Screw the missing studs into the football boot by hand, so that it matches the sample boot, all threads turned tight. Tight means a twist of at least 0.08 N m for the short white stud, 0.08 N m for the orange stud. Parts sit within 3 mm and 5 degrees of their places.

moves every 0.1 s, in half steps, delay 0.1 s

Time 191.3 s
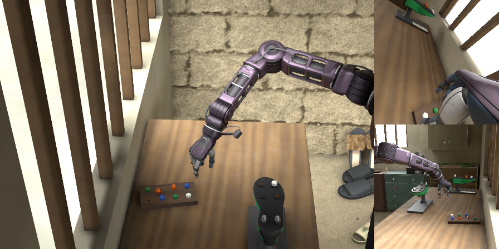C536 R501822637502600500431501428033t512508604i513571605m506536562r492534555l482533550e561756698

R455542516500454502500
R467546511499462504500
R482540506499478504500
R495528503500492502500
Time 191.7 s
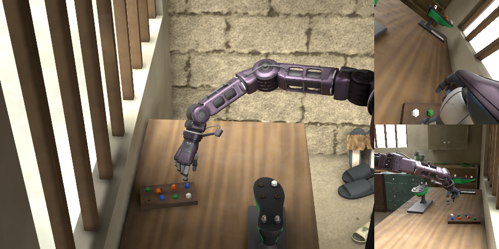C536 R491832641501600500460500409033t512508604i513571605m506536562r492534555l482533550e556770687

R502512500
hold
hold
hold
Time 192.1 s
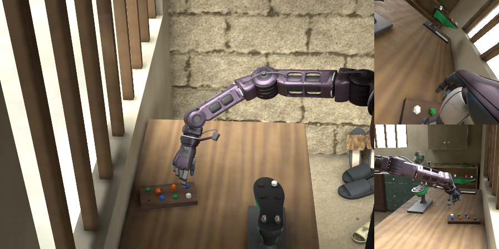C536 R490835641500600499461500408033t512508604i513571605m506536562r492534555l482533550e556771686

hold
R504496501
hold
hold
R502512499t501503500i500497500
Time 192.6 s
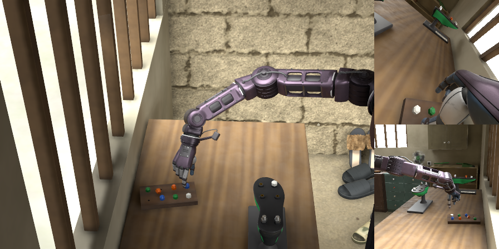C536 R490835641500600500461500408033t512508604i513571605m506536562r492534555l482533550e556771686

R503526497t501506500i500495500
R503536495500502500500t500506500i500495500
R503540495i500495500
R503540497t500504500i500495500
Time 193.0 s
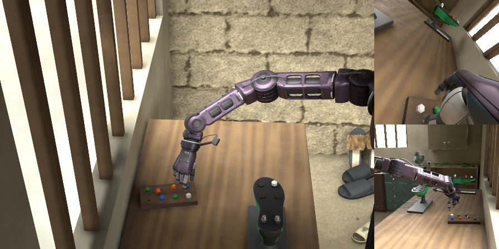C536 R490842640501600500460500408025t513514604i513566605m506536562r492534555l482533550e556775684

R503538497i500495500
R503532497t500504500i500495500
R502526499t500503500i500495500
R502518499t500504500i500495500
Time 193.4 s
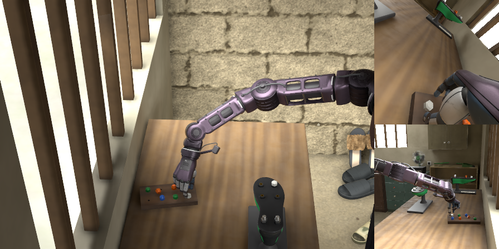C536 R490849640500600500460500408018t513517604i513560605m506536562r492534555l482533550e556781680

R502510500i500495500
R502504499t500504500i500495500
Ri500495500
Rt500504500i500495500
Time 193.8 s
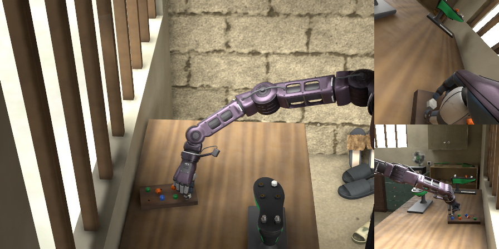C536 R490851640500600499460500408011t513521604i513554605m506536562r492534555l482533550e556782679

Rt500504500i501495500
Rt500504500i501494500
Rt500504500i501494500
Rt500501500i500498499
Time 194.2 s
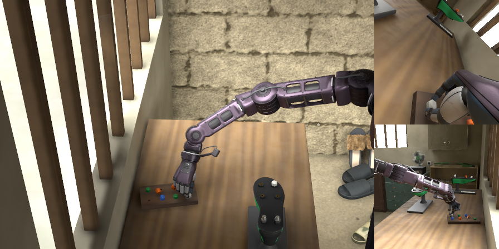C536 R490851640500600499460500408007t513524604i513550606m506536562r492534555l482533550e556782679

Rt500508498i501492497m500500499r500500499l500500499
Rt501517494i502484493m500500497r500500497l500500498
Rt502523491i504479490
R504496499m500500497l501500498
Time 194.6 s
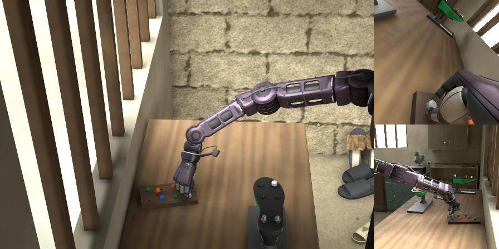C536 R490851640500600500460500408004t513526604i513549605m506536560r492534553l482533548e556782679

R504490499i504478490m500500497r500500498l501501498
R502482499r500500498
R502474499m500500497r500500498l500500498
R506466499
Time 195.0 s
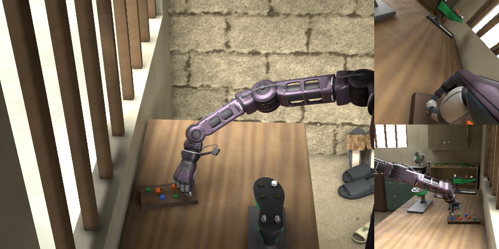C536 R490848640500600500460500408003t512526604i514549606m506537557r492534551l483534546e556780681

R515454495500494500500m500500497r499500498l500500498
R529442488500482500500e503458531
R548434480500458500500e502460525
R561432475500438500500t504520492m500501498r500501498l500501498e501468515
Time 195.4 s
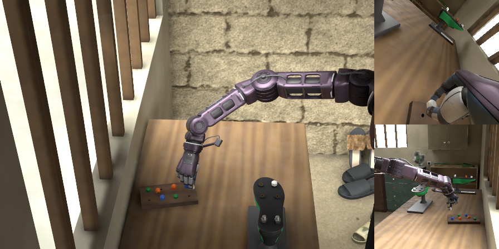C536 R496837638500600500475500403003t512526604i514549606m506537554r491534549l482534545e556772687

R566432472500426500500e498474501
R571430469500422500500
R573432468500422498500
R571436469500424498500
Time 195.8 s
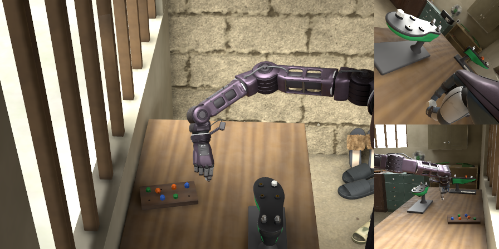C536 R510823632500600500528500404004t513526604i514549606m506538553r492535548l482535543e556766687

R567442470499430498500e491474479
R564450472500436498500r500501499
R569454469500434498500e494434464
R576454466500430498500e499388442
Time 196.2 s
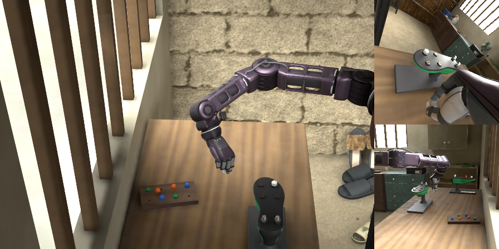C536 R522813627500600500566500425004t513526604i514549606m506538553r492535547l482535543e555762684

R580458465500428500500e506380430
R584472464500428500500e514402425
R584490468500438498500e512440441
R570506473500458498500e503484472
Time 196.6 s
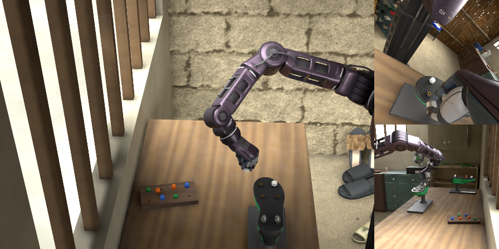C536 R541806619500600500596500473004t513526604i514549606m506538553r492536547l482535543e557737668

R548516480500476500500e495512495
R527522490t504521492e493520503
R512518495e495516503
R505508497
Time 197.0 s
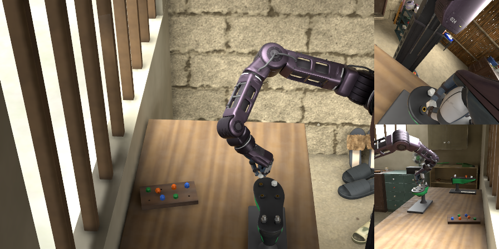C536 R547810616500600501599500483004t514526604i514549606m506538553r492536547l482535543e556740668

hold
hold
hold
R503508497
R505516495e495518503
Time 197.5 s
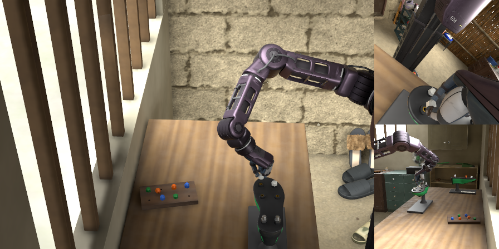C536 R547811616500600500599500483004t514526604i514549606m506538553r492536547l482535543e556740668

R505518495e493522503
R503516497e495520503
R502512499e495518503
R502508499e497514505
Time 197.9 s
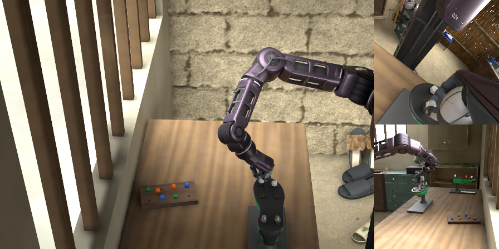C536 R548815615500600501599500483004t514526604i514549606m506538553r492536547l482535543e554745668

R502506499e497512503
R504506499e497512503
hold
hold
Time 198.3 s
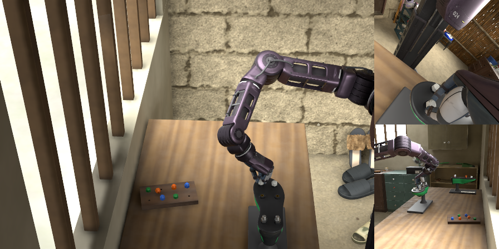C536 R548816615500600500598500483004t515526604i514548605m506538553r492536547l482535543e554746668

hold
R504502499500522500500e500514527
R504502499500550500500e502524554
R502502500500580500500e509534584
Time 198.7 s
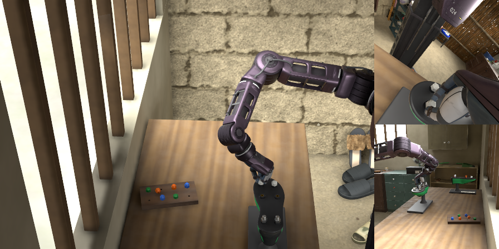C536 R548816615500600500596500472005t515525604i514548605m506538553r492536547l482535543e554747670

R502502500500602500500e519536603
R502502500500610500500
R502502500498612500500e532508590
R502502500498600500500
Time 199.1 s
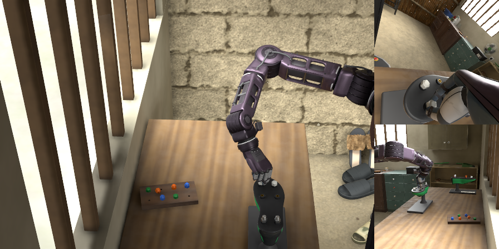C536 R547816615500600501545501411004t513525604i514548605m506538553r492536547l482535543e559753693

R502502500500588500500
R504502501500578500500e518482529
R504502501498578500500e513504524
R506502501499576498500e508524520
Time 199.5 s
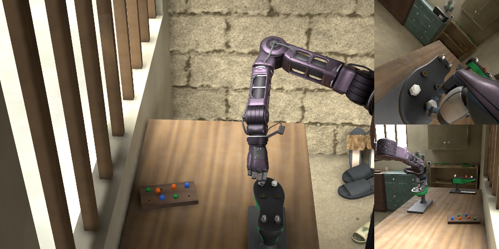C536 R547816615500600500486500401004t512526604i514548605m506538553r492536547l482535543e562751700

R504502501500578498500e501532513
R504502501502586500500
R504502501500596502500t507521492
R504502501500604502500
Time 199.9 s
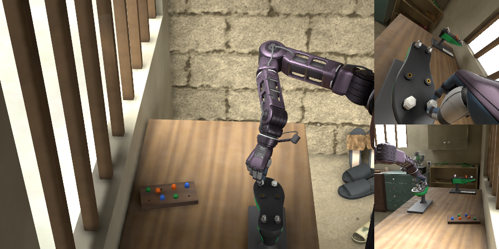C536 R547816615501600500437501422004t512526604i514549606m506538553r492536547l482535543e562755700

R506502501500610500500e466480416
R509504498500614498500e469428378
R509502498502612500500e488382349
R506500501504612501500e512382343
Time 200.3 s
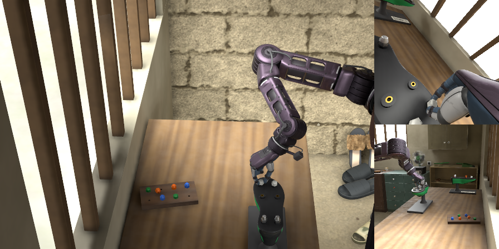C536 R547816615501600499400501500003t513527604i514550606m506538553r492536547l482535543e556742675

R505500503504616501500e528408355
R506502501502616500500e538432367
R506500501502612500500e539454388
R506500499502578500500
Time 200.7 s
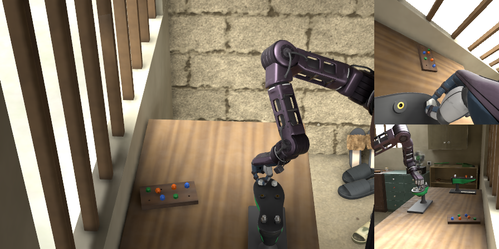C536 R547816616500600500425500567004t515527604i514549606m506538553r492536547l482535543e561729653

R505500497500534500500e508496473
Rt502519493
hold
Rt501517494i502480491
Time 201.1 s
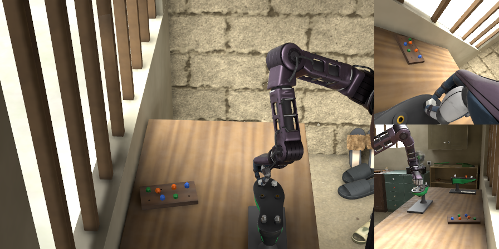C536 R547816616500600500444500583004t516527604i514549606m506538553r492536547l482535543e564726644

R504500499500496500500t501507498i501491497
R504500499500492500500t500499500i499501500
R503502497500482500500t500497500i498502500
R502502499500468500500t500495500i499504500
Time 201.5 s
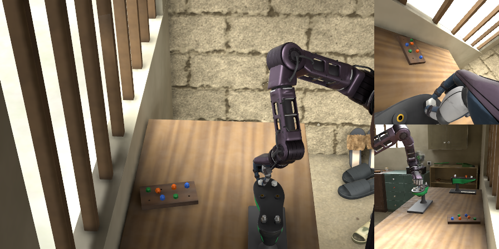C536 R547816616500600500439500579006t516526604i515552606m506538553r492536547l482535543e564726645

R502500500500440500500t499494500i499506499m500499504r500500502l500500502
R502498500500410500500t498497500i498506498m500500505r500499503l500499502e490498559
R502498500500396500500i498503499m500500506r500498506l500498505e481512588
R502500500500394500500t498501500m500500505r500499505l500499503e479528608
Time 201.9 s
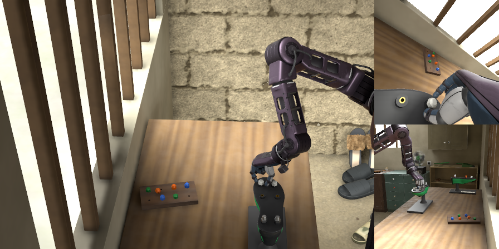C536 R547816616500600500405500532014t514521604i513558605m506537557r492534550l482534545e562726656

R502500499498392500500m499500504r500500503e483540623
R503500497498390500500i500499500m499499503r500500502l501500501e489562643
R503500497498390501500m500500502r500500502l500500501e500582648
R500500500500394502500e512588630
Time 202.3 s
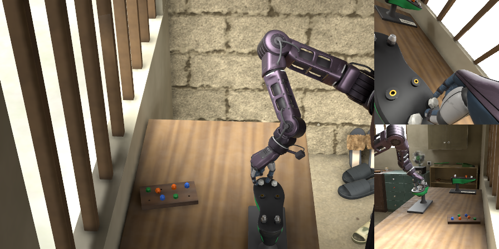C536 R548817616501600500411501454012t513522604i513558605m505536561r492534554l482533548e559738684

R500500500500402502500r500500502l500500501e519560593
R500500500498412500500l500500501
R500500498498420500500l501500502e514488520
R499498498500430500500e505490505
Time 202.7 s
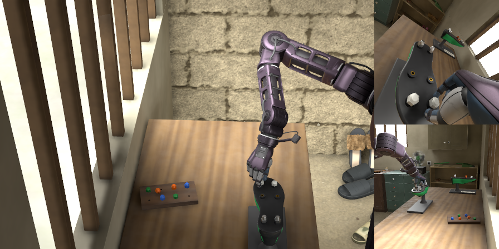C536 R548817616501600500459500409012t513522604i513558605m506537562r492534556l482533549e563743697

R499498498500438500500e499512506
R499500498500440500500e494538509
R500500498500432500500e490558506
R502500500500416500500e485568494
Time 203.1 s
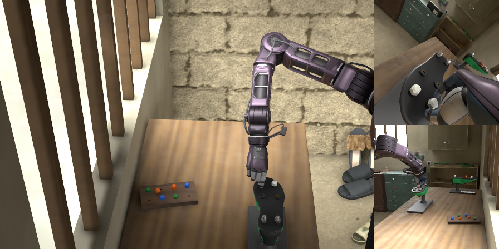C536 R547817616501600501504501400012t513522604i513558605m506537562r492534556l482533550e562750698

R504500499498404500500
R504500499498398500500
R503498497498392501500e469510423
R503498497500390502500
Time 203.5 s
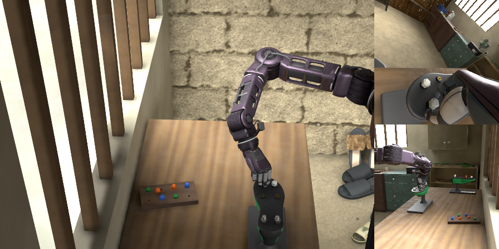C536 R547817616501600500563500422012t513522604i513558605m506537562r492534556l482533550e558757692

R503498497500404500500e480492419
R502498499500442500500
hold
hold
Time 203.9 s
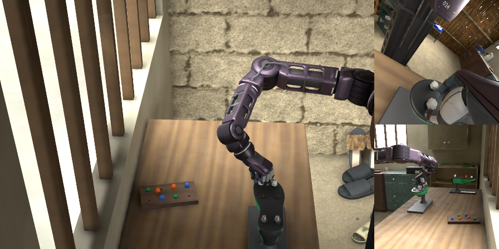C536 R547816615501600500594499467012t513522604i513558605m506537562r492534556l482533550e553756677

hold
hold
hold
R502500499
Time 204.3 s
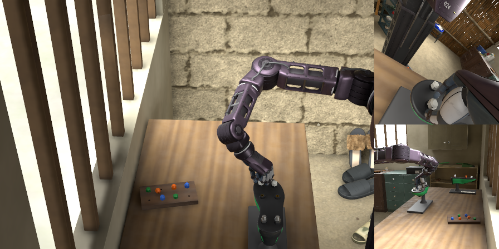C536 R547816616501600500594499467012t513522604i513558605m506537562r492534556l482533550e553756677

R502502499
hold
hold
R504500499500468500500i500499500e499466463
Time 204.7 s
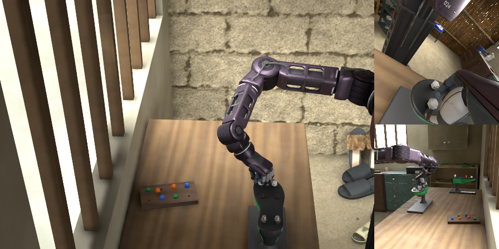C536 R547817615501600500594499467012t513522604i513558605m506537562r492534556l482533550e553756676

R504500499500438500500t500503500i500496500e502422412
R503496497502436500500e512412398
R500496498501452502500t499503500i500496500e517432418
R501498502500472502500t499503500i500496500e513462452
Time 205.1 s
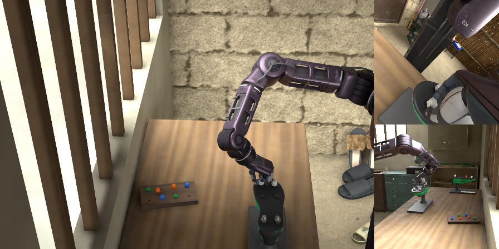C536 R547817615501600501600499504009t513524604i513554605m506537562r492534556l482533550e554744662

Ri500496500
Rt500503500i500496500
Rt501501500i500498500
R502500499502516500500t502509498i502490497m500500499r500500498l500500499
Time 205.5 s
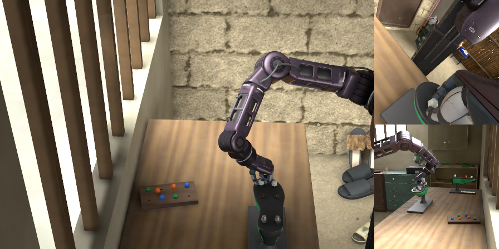C536 R547817616500600500599500512006t512526604i513552606m506537562r492534556l482533550e556739656

R502500500500540500500t502517494i503483493m500500497l500500498e492516543
R501500502500568500500t503521492i504479491r500500497e490530584
R501500502500592500500m500500497l501500498e495540610
R502500500500604500500t504521492i504479491m500500497r500500498l501500498e505542618
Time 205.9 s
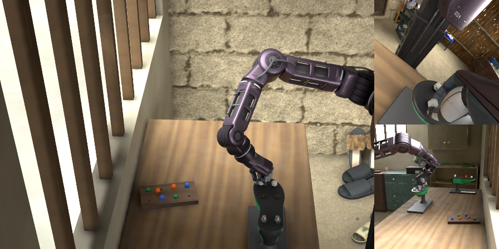C536 R547817616500600501594500467003t511527604i513550605m506537559r492534553l482533548e555744670

R504498501500610500500r500500498e517540621
R504498501500610500500m500500497r500500498l500500498e524540608
R502500500498610500500e530532598
R502498500498600501500m500500498r500500498l500500498
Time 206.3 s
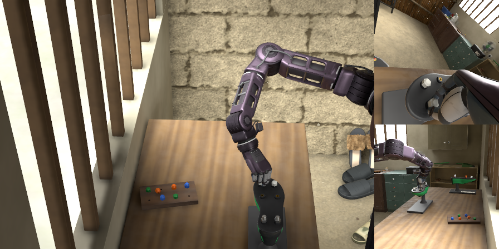C536 R547817616501600501541500409003t511528604i513550605m506537556r492534551l483533546e559752693

R504498501500584502500t505520492m500500498r500500498
R504500501500572500500e516484526
R504500501500570500500m500501498r500501498l500501499e511502521
R506500499500572500500e506524518
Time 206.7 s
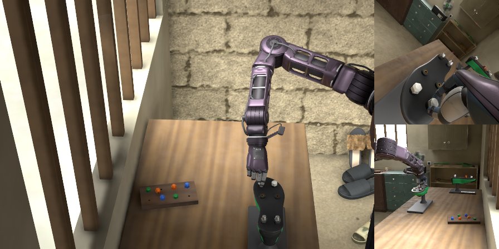C536 R547817616501600500485500401003t511528604i513551605m506537554r492534549l482533544e562750699

R506500499500574500500e502538517
R504500501500582500500e495538497
R504498499501598502500t506519492r499501499l500501499
R504498499501608502500
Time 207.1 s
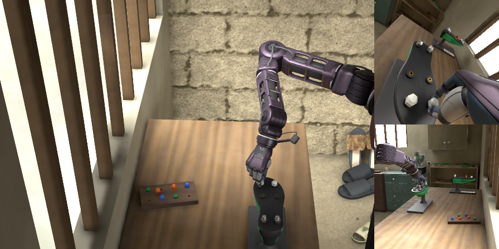C536 R547817616501600500431501428003t511529604i513551606m506538553r492535548l482534544e561756698

R505498497500610502500e465482414
R507500496500608500500e470430384
R507500496502610500500e486386351
R504498499503610503500e510380344
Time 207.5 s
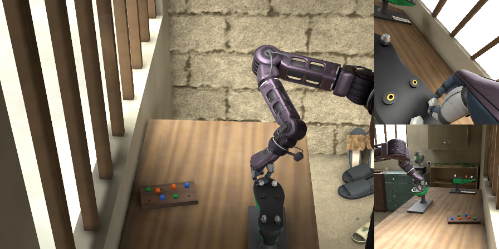C536 R547817616501600498400501499003t511529603i513551606m506538553r491535547l482535543e555744676

R502498500503612503500e527404352
R502498500504610501500e537432371
R502498500502610500500e539450388
R502496499502584500500e528474424
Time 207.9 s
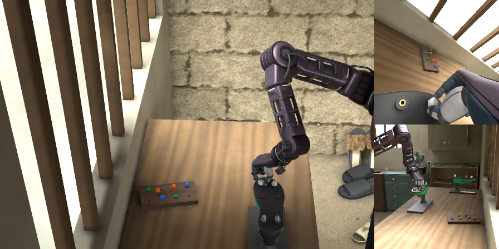C536 R547817616500600499430500572003t513528604i513551605m506538553r491535547l482535543e562728648

R503496497502540500500
hold
hold
hold
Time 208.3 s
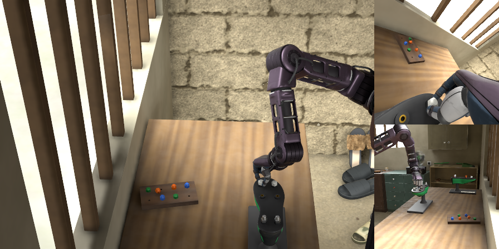C536 R547817616500600500444500583003t513528604i513551605m506538553r491535547l482535543e564727644

R502498499500498500500t504518493r500501500
R502498499500496500500t502509497i502489496
R502498499500490500500t500499500i500501500r500499500
R502498499500478500500t500498500i500502500r500499500
R502498499500464500500t500496500i500504500
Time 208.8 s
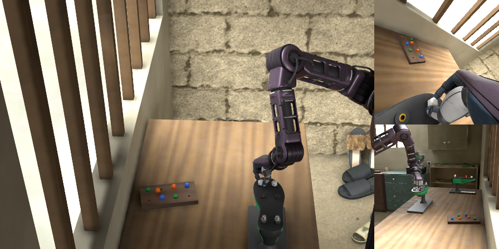C536 R547817616500600500441500581005t513527604i513552606m506538553r491536547l482535543e564727644

R502498500500434500500t500495500i500505499m500499502r500500502l500499502e495492538
R502498500500406500500m500499503r500499503l501498503e486500569
R502498500498392500500t500498501m500500505l500498504e481514596
R502500500498388500500i500500501m499500505r500499505e481528617
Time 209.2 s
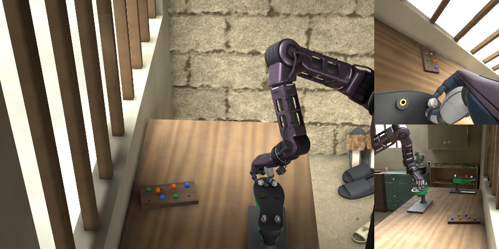C536 R547817616500600500407500537012t513522604i513557605m506537555r492534550l482534545e561726658

R504500499500388502500m499500505e483546632
R505500497500390502500i500499500m500499504l500500501e491566642
R502500499498392500500r500500502l501500501e506578647
R500500500498394500500m500500502l501500501e517578627
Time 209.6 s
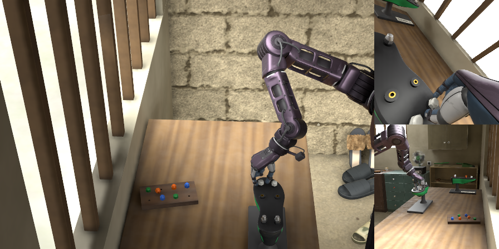C536 R548817615500600500406500466012t513522605i513557606m505537560r492533554l482533547e559734678

R500498502500408500500l501500501e520552583
R500498500500422500500r500500501l500500502
R501498496498430500500
R500500498498434500500e505490503
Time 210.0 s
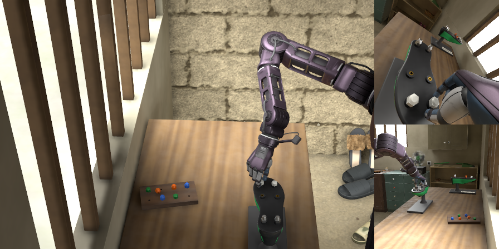C536 R548817616501600501448501414012t513522605i513557605m505537562r492533555l482533549e562744697

R498500500500438502500e499512504
R498500500500440502500e494540509
R500500498500436500500e491556510
R502500499500422500500e486564497
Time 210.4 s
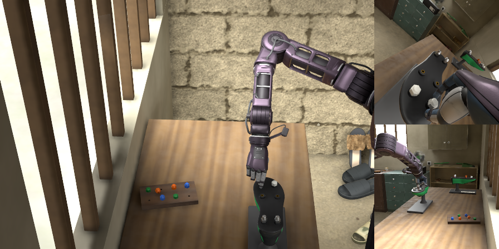C536 R547817616500600500498500400012t513522605i513557605m505537562r492533555l482533550e562750698

R504498499500404500500
R504498499500392500500
R503498497498388500500e467514420
R503500497500388500500
